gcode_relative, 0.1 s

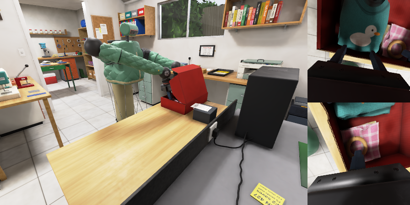R 791 -183 58, 18 14 -97, 98 -2 18, 0. L 770 -20 76, 23 0 -97, -2 -100 0, 70. Base. Camera 1409 -1026 468, -63 67 -39, 73 68 -2

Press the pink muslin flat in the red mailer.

T1 G91 G1 X0.0 Y0.2 Z-1.7 A0.0 B0.0 C0.0 S2.5
